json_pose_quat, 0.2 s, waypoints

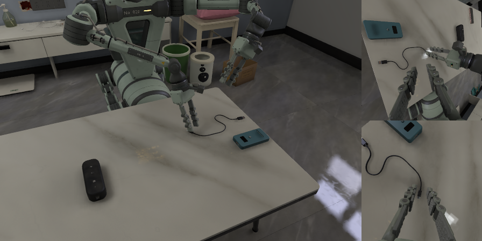R 641 47 47, 33 19 -93, 50 -87 0, 28. L 602 211 193, 14 -55 -82, 3 -83 56, 27. Camera 1332 -316 688, -71 32 -62, 40 92 2
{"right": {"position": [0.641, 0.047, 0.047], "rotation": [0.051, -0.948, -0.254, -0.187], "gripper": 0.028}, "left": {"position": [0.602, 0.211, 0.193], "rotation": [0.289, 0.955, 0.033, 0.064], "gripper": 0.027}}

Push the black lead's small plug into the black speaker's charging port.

{"right": {"position": [0.641, 0.048, 0.021], "rotation": [0.052, -0.946, -0.261, -0.186], "gripper": 0.000}, "left": {"position": [0.603, 0.189, 0.157], "rotation": [0.400, 0.911, 0.045, 0.089], "gripper": 0.000}}
